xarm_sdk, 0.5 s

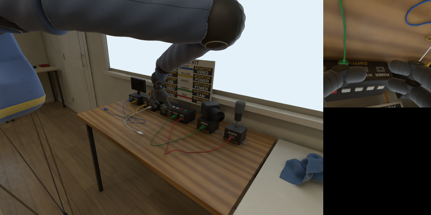R 706 -394 114, 50 20 -84, 6 96 27, 32, tips 0 -28 159, 15 27 161, -15 27 160. Base. Camera -229 -840 540, 84 39 -38, 42 -91 -1
arm.set_servo_cartesian([706.2, -394.2, 113.7, 162.4, 27.9, 168.0])
arm.set_gripper_position(180)
arm.move_thumb(0.0, -27.8, 158.8)
arm.move_index(15.2, 26.9, 160.6)
arm.move_middle(-15.2, 27.0, 160.0)
base.move(0.0, 0.0, 0.0)

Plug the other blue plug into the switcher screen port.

arm.set_servo_cartesian([715.5, -242.6, 110.0, 157.3, 39.8, 181.1])
arm.set_gripper_position(181)
arm.move_index(15.2, 27.0, 160.6)
arm.move_middle(-15.2, 27.0, 160.1)
base.move(0.0, -0.1, 0.0)
